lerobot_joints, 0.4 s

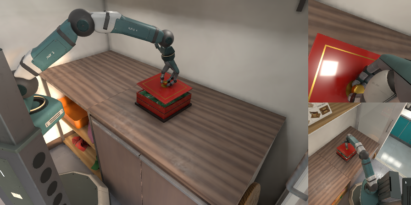R joints 55 45 65 58 8, 435 -507 152, -17 39 -90, 42 -80 -43, 14, tips 16 31 124, 21 58 125, 4 63 126. Torso joints 543. Base. Camera -480 -671 640, 81 20 -56, 24 -97 1
{"j1.pos": 55.3, "j2.pos": 45.1, "j3.pos": 64.9, "j4.pos": 58.2, "j5.pos": 7.8, "grip.pos": 15, "thumb_x.pos": 15.5, "thumb_y.pos": 31.4, "thumb_z.pos": 123.9, "index_x.pos": 21.4, "index_y.pos": 57.8, "index_z.pos": 124.7, "middle_x.pos": 3.8, "middle_y.pos": 62.9, "middle_z.pos": 125.6, "t1.pos": 543.4, "forward.pos": 0.0, "left.pos": 0.0, "turn_left.pos": 0.0}

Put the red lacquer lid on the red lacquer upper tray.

{"j1.pos": 55.1, "j2.pos": 46.8, "j3.pos": 65.6, "j4.pos": 56.5, "j5.pos": 7.7, "grip.pos": 0, "thumb_x.pos": 16.2, "thumb_y.pos": 48.4, "thumb_z.pos": 118.8, "index_x.pos": 20.5, "index_y.pos": 48.7, "index_z.pos": 121.6, "middle_x.pos": 4.3, "middle_y.pos": 51.8, "middle_z.pos": 121.4, "t1.pos": 543.6, "forward.pos": 0.0, "left.pos": 0.0, "turn_left.pos": 0.0}
